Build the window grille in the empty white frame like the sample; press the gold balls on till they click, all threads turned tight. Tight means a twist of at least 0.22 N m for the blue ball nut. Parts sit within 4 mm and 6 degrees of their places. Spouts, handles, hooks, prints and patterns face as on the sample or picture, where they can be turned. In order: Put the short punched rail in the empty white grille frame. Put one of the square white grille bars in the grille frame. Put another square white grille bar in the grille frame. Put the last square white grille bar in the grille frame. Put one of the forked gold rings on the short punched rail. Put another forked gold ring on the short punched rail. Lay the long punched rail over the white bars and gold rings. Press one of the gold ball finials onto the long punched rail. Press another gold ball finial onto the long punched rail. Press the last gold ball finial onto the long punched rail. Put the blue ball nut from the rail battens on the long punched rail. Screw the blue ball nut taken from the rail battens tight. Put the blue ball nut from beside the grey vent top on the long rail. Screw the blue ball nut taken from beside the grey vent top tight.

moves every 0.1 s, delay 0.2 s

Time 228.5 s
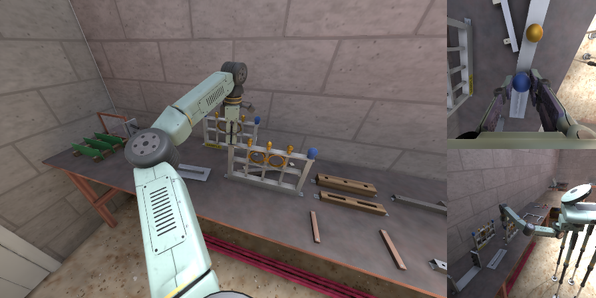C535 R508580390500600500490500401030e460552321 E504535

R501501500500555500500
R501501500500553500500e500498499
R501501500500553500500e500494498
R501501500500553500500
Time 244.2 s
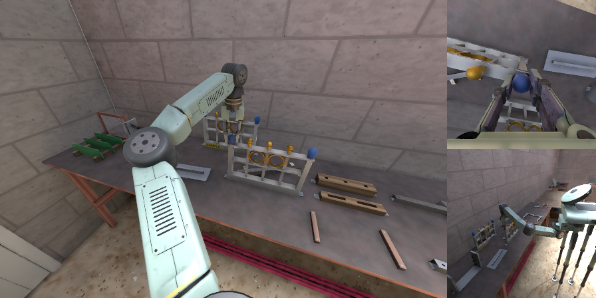C535 R509581390500600500400500507030e460551320 E504535

hold
hold
R500500500500501500516
hold
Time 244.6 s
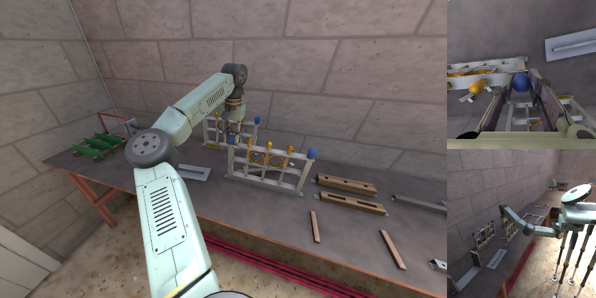C535 R509581390500600500409500542030e460552321 E504535

hold
hold
hold
hold
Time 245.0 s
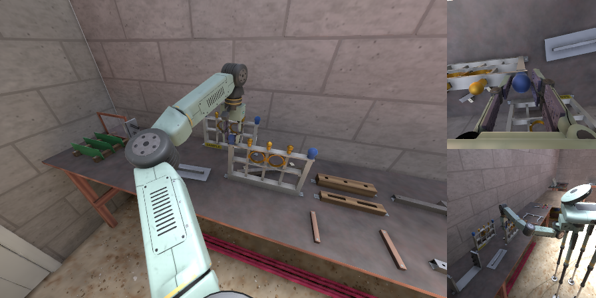C535 R509581390500600500409500542043e460552321 E504535

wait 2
R500493500
R499484500
R497475496
R492471492500500500524
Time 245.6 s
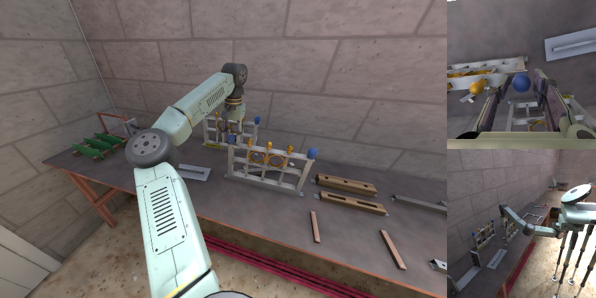C535 R509580390500600500409500543047e461551321 E504535

R483473484
R475477476
R472481473e473489476
R474484475e477487476
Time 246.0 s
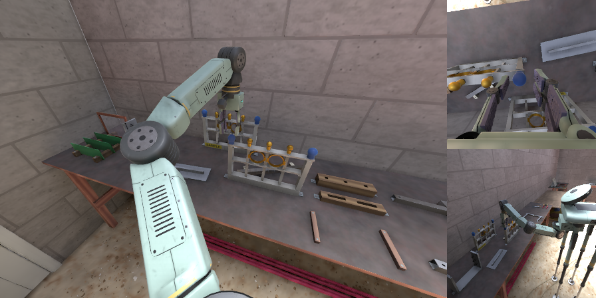C535 R506570387500600500410500543048e460546318 E504535

R481488480e483490480
R487492487e490493487
R494496494
hold
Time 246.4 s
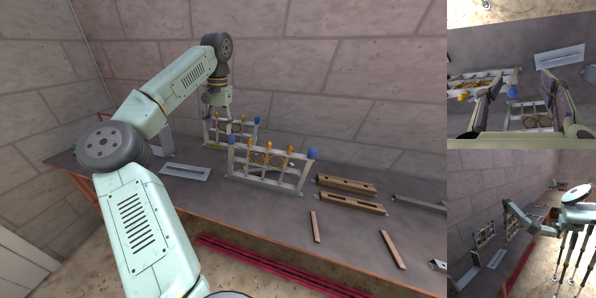C535 R494561376500600501409500542071e450541308 E504535

hold
hold
hold
hold
